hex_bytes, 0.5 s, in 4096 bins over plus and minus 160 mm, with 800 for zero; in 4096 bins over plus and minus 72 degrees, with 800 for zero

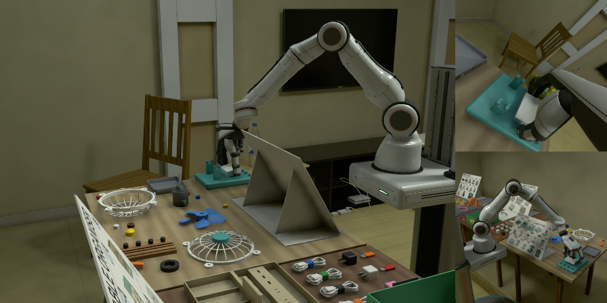R -1 569 1884, 4 100 3, -41 -1 91, 92, tips 21 10 176, 33 122 178, 9 123 177, -14 57 94, -30 55 84. Base. Camera 631, 0 26 97, 100 1 0

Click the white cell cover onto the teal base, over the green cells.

8157F37C37F8718801534800800800800800800800800800800800800800800800800800800
